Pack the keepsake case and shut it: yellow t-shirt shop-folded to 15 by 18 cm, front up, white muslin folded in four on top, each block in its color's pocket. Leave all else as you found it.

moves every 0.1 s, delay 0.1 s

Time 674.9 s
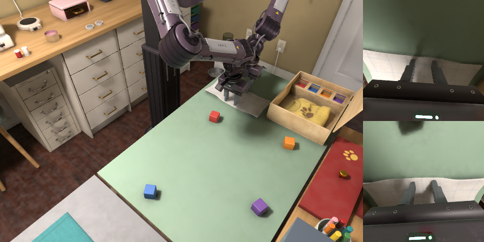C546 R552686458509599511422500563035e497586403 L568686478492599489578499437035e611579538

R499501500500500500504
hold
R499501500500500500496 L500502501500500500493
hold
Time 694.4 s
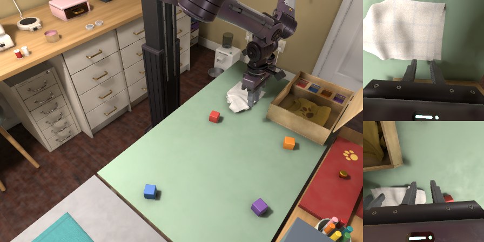C546 R566662429508599493432500426030e510552398 L584675467505600496568499574030e608583534

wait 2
L500502501
R499500500 L500505501
L500508502
L500510502
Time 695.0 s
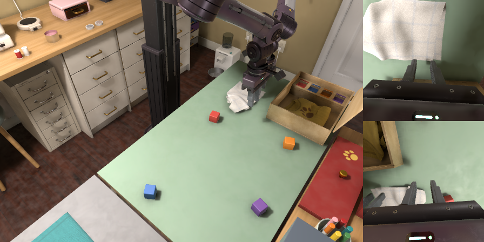C546 R566661429508599493433500426030e510552398 L584677467505600496568499574030e608584534

L500511502
L500511502
L500510502
L500509501
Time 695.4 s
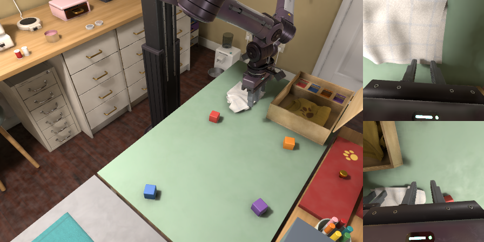C546 R566662429508599493432500426030e510552398 L584682467505600496568499574030e607585534

L500507501
L499506501
L499504501
L500503501
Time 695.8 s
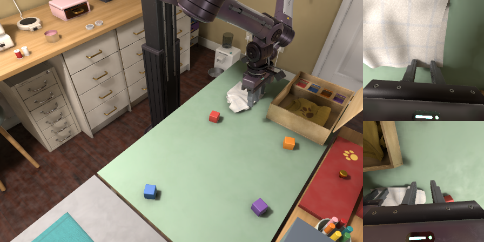C546 R566662429508599493432500426030e510552398 L584685467505600496568499574030e606587534

hold
hold
L500501500500500500490
L500501500500500500490
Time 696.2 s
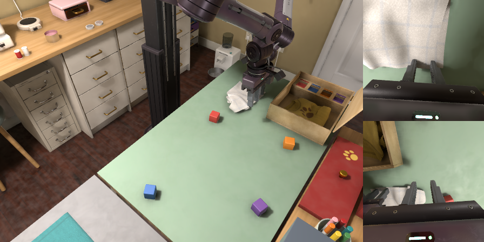C546 R566662429508599493432500426030e510552398 L584686467505600496568500574030e606587534

L500501501499500500490
hold
L500501501500500500503
hold
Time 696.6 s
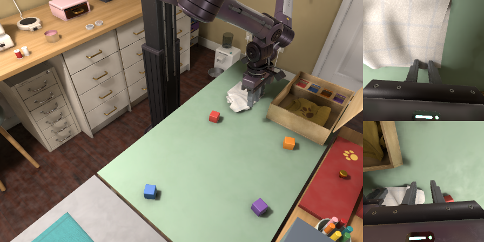C546 R566662429508599493433500426030e510552398 L584686467505600495568500573020e606587535

L500501501500500499495
hold
L499501501500500500490
hold
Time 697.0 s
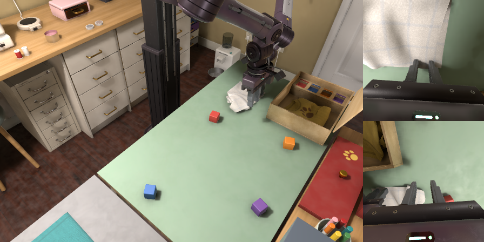C546 R566662429508599493433500426030e510552398 L584686467505600495568500573016e606587535

L500502502500500500503
hold
L500501502500499500496
hold
hold
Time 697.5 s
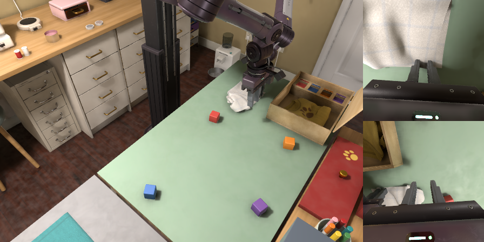C546 R566662429508599493432500426030e510552398 L584686467505600495567500574017e606587535

hold
L500501501500500500493
hold
L499501501500500499497
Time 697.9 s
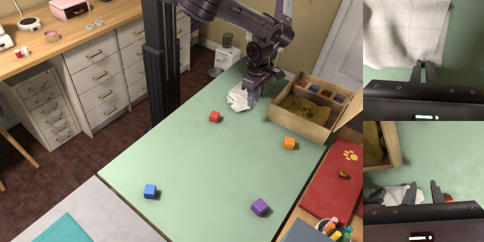C546 R566662429508599493433500426030e510552398 L584686467505600495567500574009e606587535

hold
hold
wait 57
L499500501501501500500
R500499501 L499498501501503500500
